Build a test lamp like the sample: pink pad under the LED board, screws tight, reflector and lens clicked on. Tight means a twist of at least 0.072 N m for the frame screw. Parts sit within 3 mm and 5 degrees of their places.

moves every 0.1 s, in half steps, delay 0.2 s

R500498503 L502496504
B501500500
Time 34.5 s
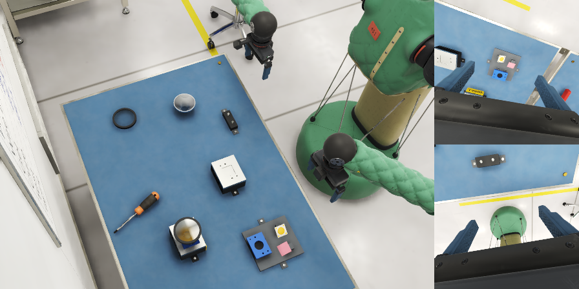C560 R553884552500600500451500587110e527861670 L596862424500600500549500413110e711856406

B505500500
B511500500
B517500500
B521500500
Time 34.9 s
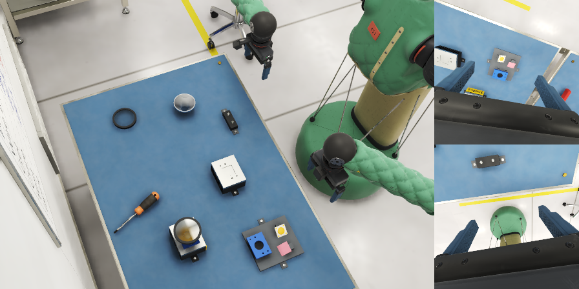C560 R552883551500600500451500587110e526861670 L596862424500600500549500413110e711856406

L499498502 B526500500
B529500500
B531500500
B533500500
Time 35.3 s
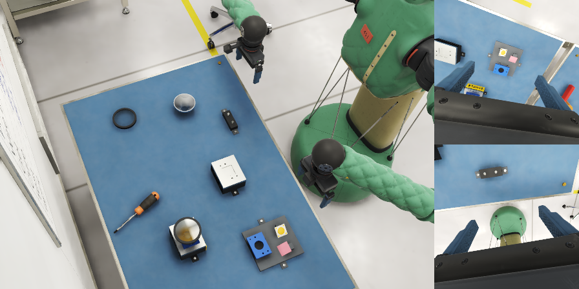C560 R542884546500600500451500587110e516861664 L586862418500600500549500413110e700856400

B534500500
B534500500
B532500500
B531500500
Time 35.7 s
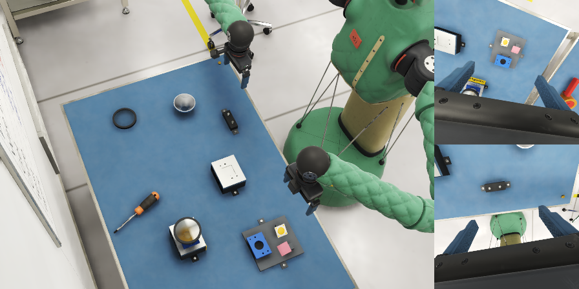C560 R532884540500600500451500587110e507861659 L576862412500600500549500413110e692856395

B526500500
B522500500
B518500500
B513500500
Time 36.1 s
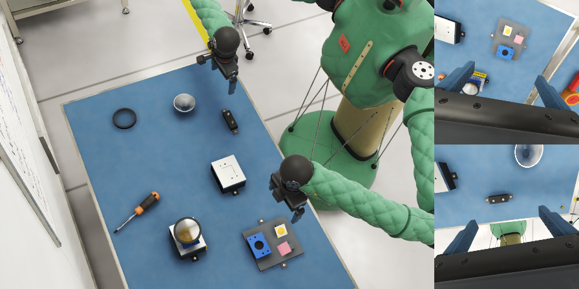C560 R522884534500600500451500587110e497861653 L565863406500600500549500413110e681856389

hold
hold
hold
hold
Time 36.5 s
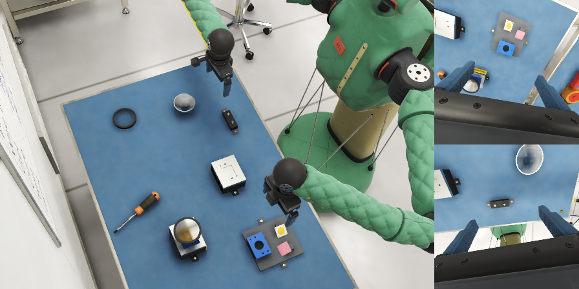C560 R518884532500600500451500587110e492861651 L561863404500600500549500413110e677856387

hold
L499502502500500500460
L504520501501502496460e500498500
L511540499504504493460e511492499
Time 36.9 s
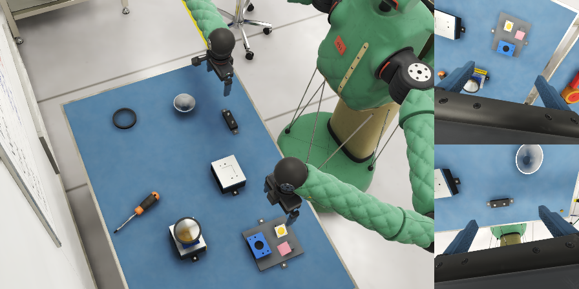C560 R518884532500600500451500587110e492861651 L562862404500600500549500413110e677856387

L518566497505506488460e518484500
L522584495506506487475e516498500
L524596494506506487500
L521598491507508485500
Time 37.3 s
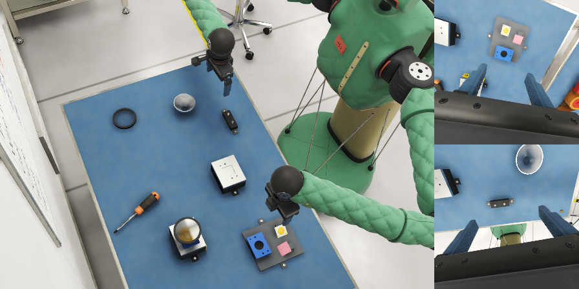C560 R519884532500600500451500587110e492861651 L564873403506600503546499411060e680854386

R500496503 L522598493506508484500
L524600494506508484500
L524596494507508485500e492532501
L524598494507508485500e489532501
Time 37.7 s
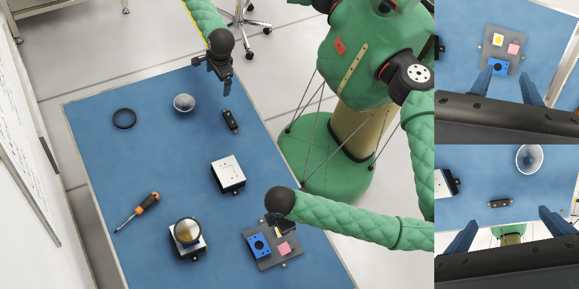C560 R518884532500600500451500587110e492862650 L568894401517598507542499409049e683859386

L524596494507508485500e486528501
L524602494506508484500e483536501
L521594491506508484500e480532502
L519584493506506487500
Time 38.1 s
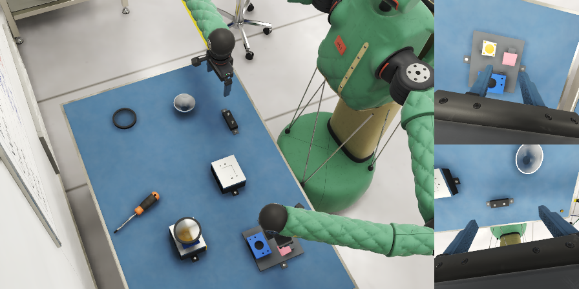C560 R519884532500600500451500587110e492861651 L573915399529595511536500407049e684865386

L513566498504504493500
L507546501501502496500
L503522503
hold
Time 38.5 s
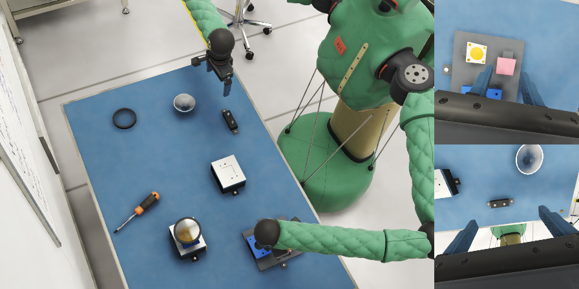C560 R518884532500600500451500587110e492861651 L576932398536592513533500406049e683871387

hold
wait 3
L502494504
hold
hold
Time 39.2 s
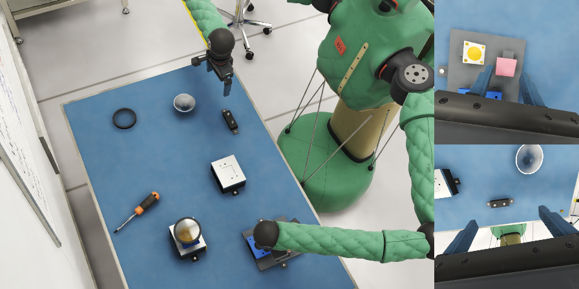C560 R518884532500600500451500587110e492861651 L577934398537592513533500405049e683872387

L500496503
hold
L500496503500500500504
L502500504500496500500
L505508504500490500500
L506514505500488500500
L508518506501488498497
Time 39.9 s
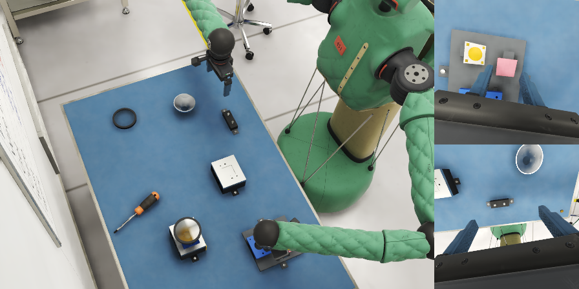C560 R518884532500600500451500587110e492861651 L577933398537592513533500406050e683872387

L508516506500492500500
L509514505
L506508505500498500500
hold
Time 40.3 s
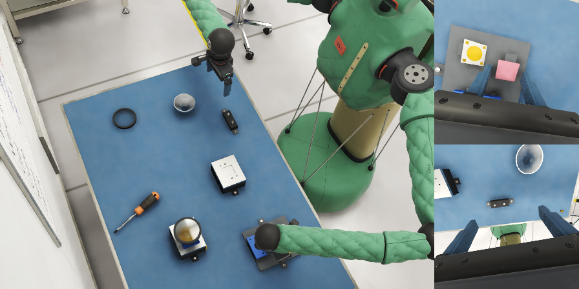C560 R518884532500600500451500587110e492861651 L578937399536592516541500409050e684873387

hold
L500496503500500500485
hold
hold
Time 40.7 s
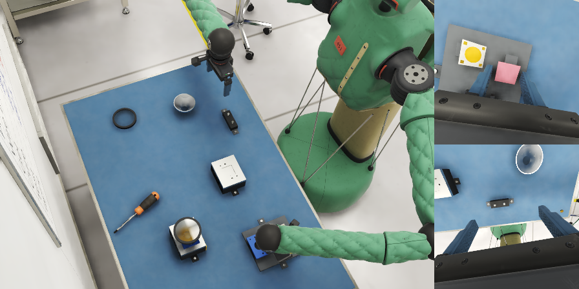C560 R518884532500600500451500587110e492861651 L579939399536592517541500409050e685874387

L502496501
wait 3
L498470506
L493446515499500502500
L472438542495500506500e470482498
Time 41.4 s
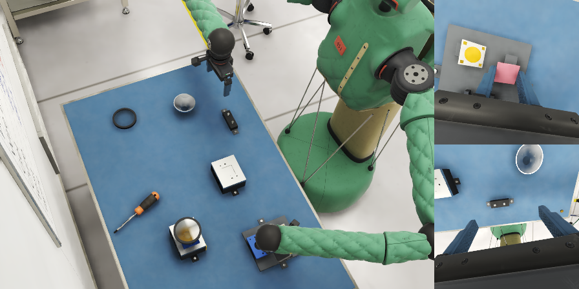C560 R518884532500600500451500587110e492861651 L579939399536592517541500409037e685874387

L453452571494500510500
L439464590494502513500
L434474596493500515500
L434480596493500515500
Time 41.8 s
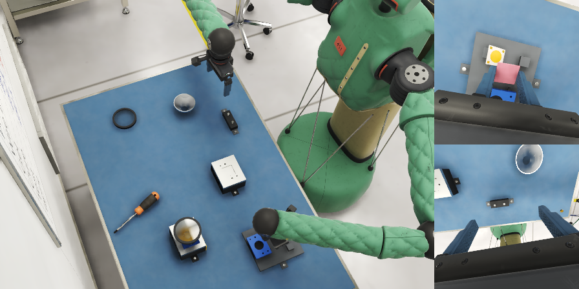C560 R518884532500600500451500587110e492862651 L572928409531594514541500409037e682871387

L432480599494500516500e425504508
L433480601494500516500e424502509
L433480601494500516500e419504512
L433482601493500515500e413508516
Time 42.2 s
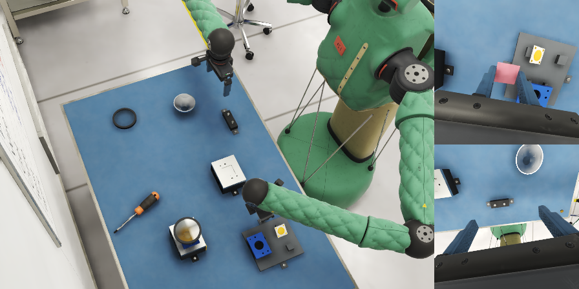C560 R518884532500600500451500587110e492862650 L558925428521597509541500409037e670872388

L432484599494500516500e409510520
L432486599494500516500e411506522
L433490598494500516500
L435498595493500515500
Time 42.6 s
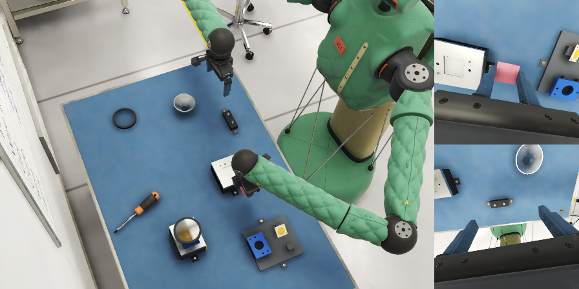C560 R518884532500600500451500587110e492861651 L544922448511599505541500409037e654872390

L444512584494500513500
L463528556497500510500
L485538524
L500528503
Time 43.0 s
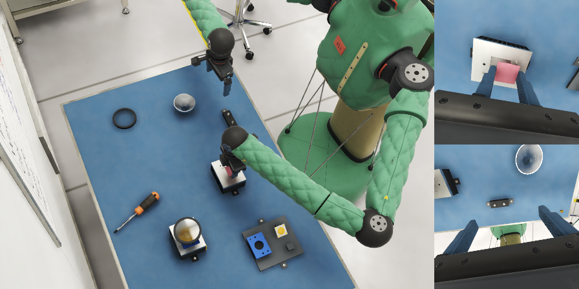C560 R518884532500600500451500587110e492861650 L532923466501600500541500409037e637873396

hold
hold
hold
hold
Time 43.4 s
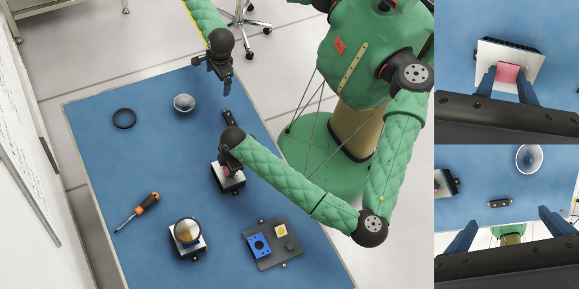C560 R518884532500600500451500587110e492861651 L531928468500600500541500409037e635877397

hold
hold
L503498500
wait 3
L502498501
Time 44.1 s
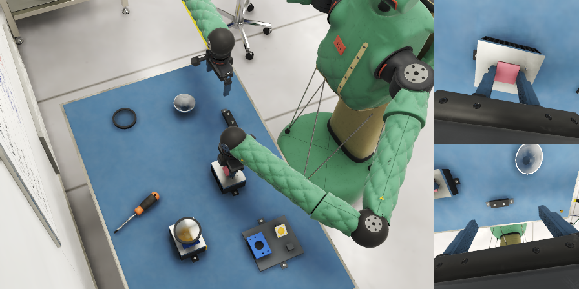C560 R518884532500600500451500587110e492861651 L531928467500600500541500409037e635877397

L502500501
L502502501
hold
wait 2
L500498500
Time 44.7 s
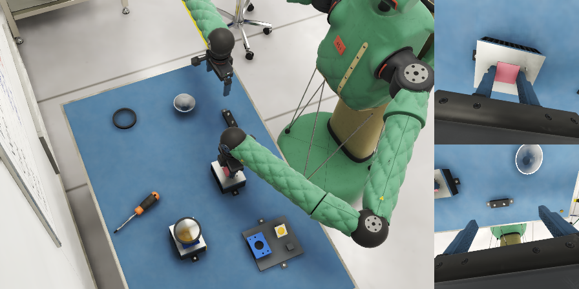C560 R518884532500600500451500587110e492861651 L531929468500600500541500409037e635877397

hold
hold
hold
L502498501500500500509
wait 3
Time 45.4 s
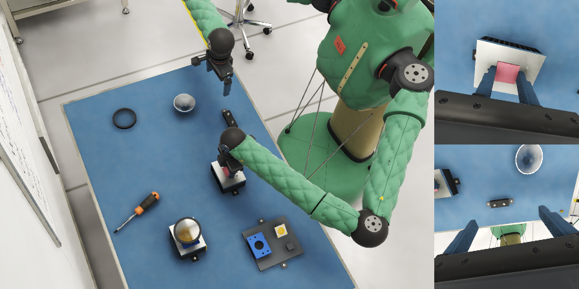C560 R518884532500600500451500587110e492861651 L531929467500600500541500409040e635877397

hold
hold
L502494501
L502490501500500500460
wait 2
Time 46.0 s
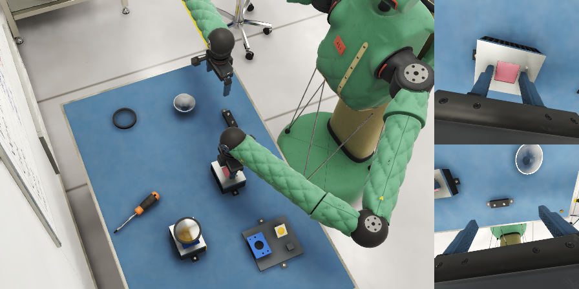C560 R518884532500600500451500587110e492861651 L531929467500600500541500409046e635877397

hold
hold
hold
hold
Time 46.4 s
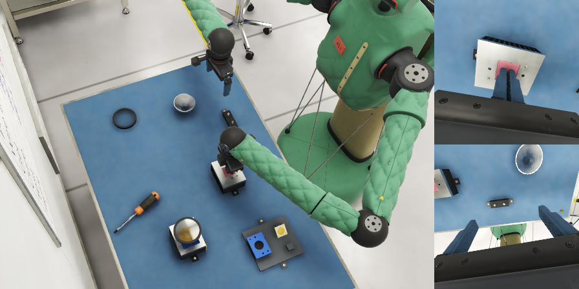C560 R518884532500600500451500587110e492861651 L531928467500600500541500409003e635877397

L503498500
L503500500
L502502501
L502502501
hold
L500498500
L497498500
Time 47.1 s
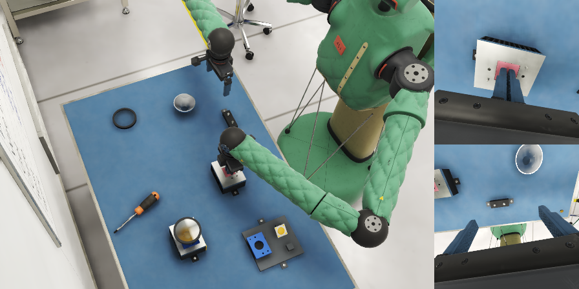C560 R518884532500600500451500587110e492861651 L531929467500600500541500409003e635877397

hold
L500492500
L500488500499500502540e493496502
L502488501499500502540e493494502
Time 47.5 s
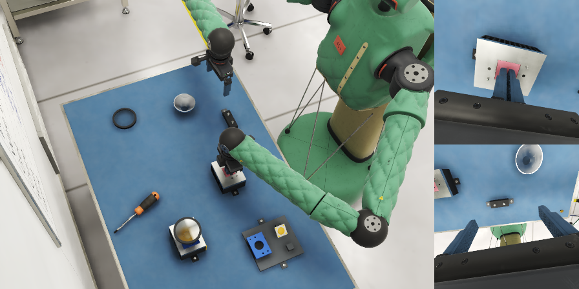C560 R518884532500600500451500587110e492861651 L530929467500600500541500409003e635877397

L502490501500500500540
L502494501500500500539
hold
hold
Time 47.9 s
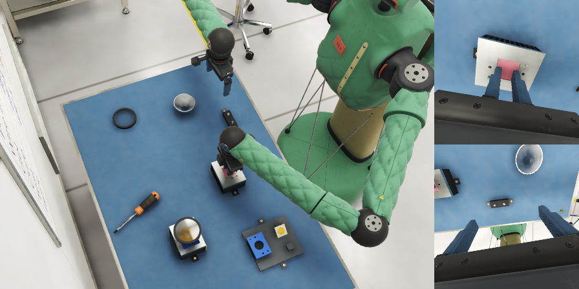C560 R518884532500600500451500587110e492861651 L530927467500600500541500409030e635875397

L502496501
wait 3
L504476498500502500500
L509456492502508501503
L529456469506526505500
